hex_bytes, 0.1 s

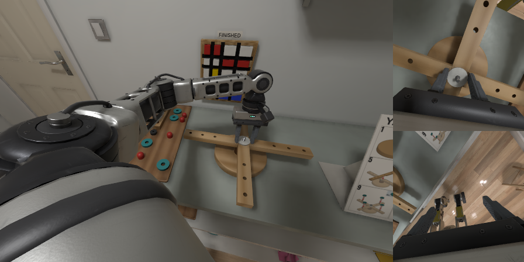R 361 205 -8, 0 100 0, 65 0 -76, 110. L 179 366 368, -2 99 -17, -100 0 10, 46. Base. Head 49 41. Camera 474, 0 66 75, 100 0 0

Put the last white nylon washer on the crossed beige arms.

800800800800800800000800800800800800800705800800800800800
